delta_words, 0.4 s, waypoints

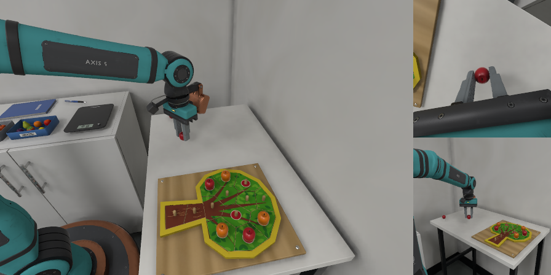R -96 407 557, -1 100 1, -73 -1 68, 26. Base. Camera 483, -2 60 80, 100 4 0

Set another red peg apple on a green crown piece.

R right 92 down 1 near 161 tipnear 1 close 26 B500500500
